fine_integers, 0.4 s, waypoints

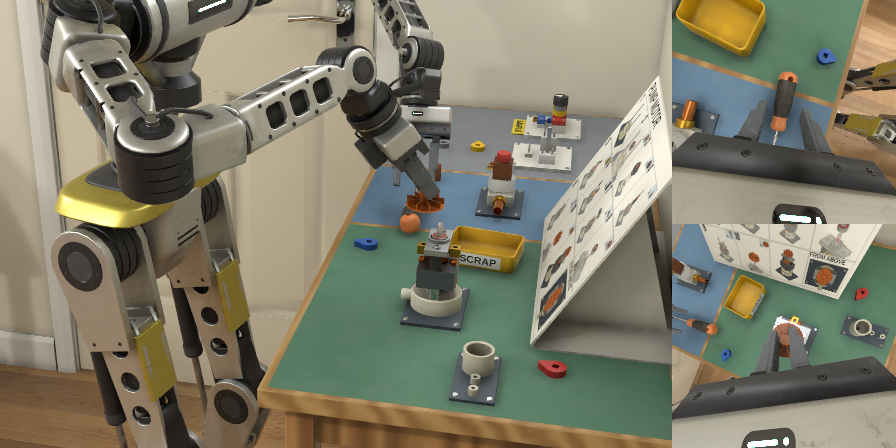R 473 -49 189, 40 41 -82, 71 -70 0, 14. L 346 236 70, 16 -47 -87, -95 -32 0, 46. Base. Camera 944 -1324 753, -39 82 -42, 90 43 1
47279,-4851,18897,-25774,-10792,-8043,1440,34571,23645,6962,22522,-16250,6025,4577,0,0,0

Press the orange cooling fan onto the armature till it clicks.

49180,-3909,17309,-25970,-10400,-8304,4,34558,23622,6977,22521,-16245,6029,4577,-18,-2,1
